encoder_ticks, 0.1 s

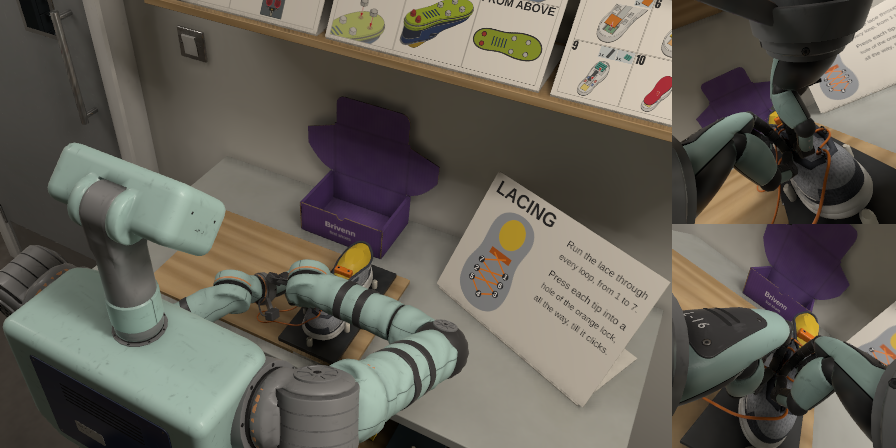R joints 63 27 -77 99 51 -88 125, 466 20 87, 2 21 -98, 100 -7 1, 0, tips 15 33 90, 16 44 92, 5 38 53. L joints 11 13 -30 108 14 -54 55, 469 36 87, 34 -42 -84, -91 7 -40, 0, tips 15 -33 91, 16 -45 92, 5 -38 52. Torso joints 358. Base. Camera -366 -492 1150, 66 37 -65, 49 -87 0
2760,2358,1173,3173,2634,1047,3473,0,15,33,90,16,44,92,5,38,53,2173,2198,1705,3280,2210,1438,2677,0,15,-33,91,16,-45,92,5,-38,52,358,0,0,2048

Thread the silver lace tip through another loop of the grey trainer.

2760,2358,1172,3174,2633,1046,3474,0,15,37,88,17,37,88,5,38,52,2174,2196,1704,3279,2209,1437,2678,0,15,-43,85,19,-34,84,5,-38,52,358,0,0,2048
